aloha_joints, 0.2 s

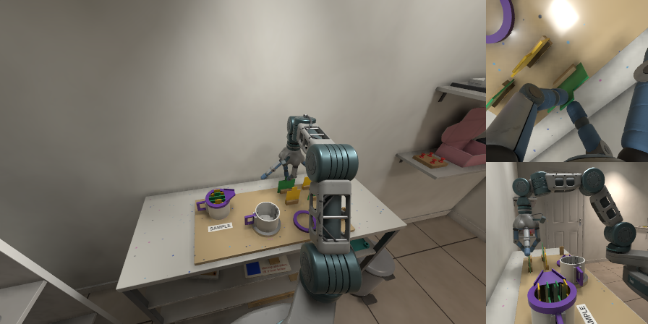R joints 42 -30 25 77 1 78 -12, 604 -202 981, 0 0 -100, 100 -1 0, 5, tips 0 -11 157, 124 0 138, 0 13 157, -124 0 138. Torso joints 534. Camera 26 144 1522, 79 -17 -58, -21 -98 0
[0.738, -0.530, 0.440, 1.342, 0.013, 1.362, -0.210, 0.03, 0.000, -0.011, 0.157, 0.124, 0.000, 0.138, 0.000, 0.013, 0.157, -0.124, 0.000, 0.138, 0.534]

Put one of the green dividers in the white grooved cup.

[0.739, -0.530, 0.440, 1.342, 0.012, 1.361, -0.209, 0.00, 0.000, -0.006, 0.157, 0.124, 0.000, 0.138, 0.000, 0.008, 0.157, -0.124, 0.000, 0.138, 0.534]
